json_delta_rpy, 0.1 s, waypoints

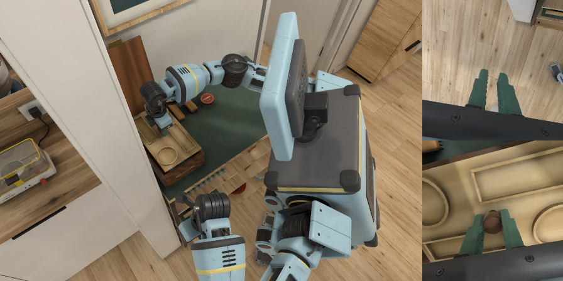R 619 -27 988, 0 0 -100, -80 60 0, 25. L 386 338 1040, 28 18 -94, -59 -75 -32, 16. Base. Camera 270 528 1918, 14 -51 -85, -96 -27 0

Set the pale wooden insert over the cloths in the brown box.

{"right": {"position": {"x": 4.7, "y": 1.5, "z": -15.0}, "rotation": {"roll": 0.0, "pitch": -0.2, "yaw": -0.1}, "grip": 0.00}, "left": {"position": {"x": -0.4, "y": -0.5, "z": 0.4}, "rotation": {"roll": 0.2, "pitch": 0.1, "yaw": 0.1}}, "base": {"forward": -0.2, "left": 0.0, "turn_left": 0.0}}
